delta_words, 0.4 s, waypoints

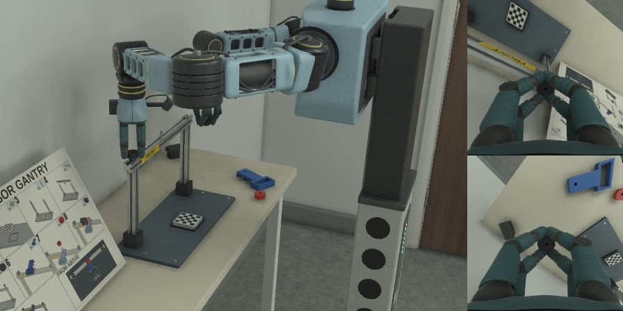R -46 763 1992, 0 100 -1, 46 -1 -89, 0, tips 19 -4 131, 19 8 131, -19 8 131, -19 -4 131. L -197 674 1540, 0 100 -1, 14 -1 -99, 0, tips 20 2 130, 19 -5 130, -19 -6 130, -19 6 130. Base. Camera 924, 2 40 92, 100 -4 0

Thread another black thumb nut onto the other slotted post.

R left 23 up 79 near 59 ccw 45t500507497i500487494m500488495r500512494 L down 1 tipaway 0t499494497i500510495m500511495r500489495 B500500500
